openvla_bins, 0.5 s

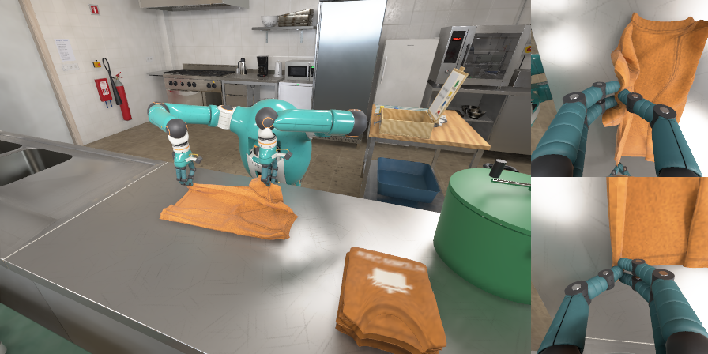R -313 21 1050, 3 84 54, -32 52 -79, 0, tips 0 -4 143, 12 6 145, -12 6 145. L 12 19 919, 3 85 52, -36 50 -79, 0, tips 0 6 143, 12 -7 145, -12 -8 145. Base. Camera 576, -1 -88 -48

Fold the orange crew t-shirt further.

125 137 120 147 129 121 0 128 128 128 128 128 128 128 128 128 120 155 115 140 117 115 0 128 128 128 128 128 128 128 128 128 128 128 128
